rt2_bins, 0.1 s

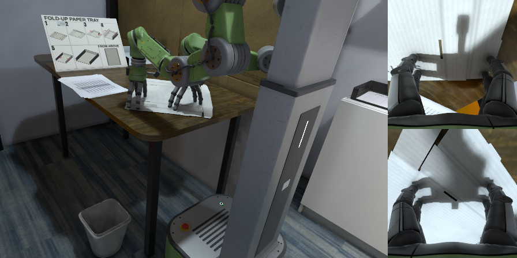R 342 14 765, 1 0 -100, 2 100 0, 126, tips 19 -74 146, 18 74 147, -18 74 146, -18 -75 146. L 476 176 765, 0 0 -100, -70 72 0, 126, tips 19 73 146, 18 -74 146, -18 -74 146, -18 73 147. Base. Camera -431 777 1182, 61 -66 -44, -69 -72 12

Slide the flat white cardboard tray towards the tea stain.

0 128 128 128 128 128 128 0 128 128 128 128 128 128 128 128 128 128 128 128 128 128 128 128 128 128 0 128 128 128 128 128 128 128 128 128 128 128 128 128 128 128
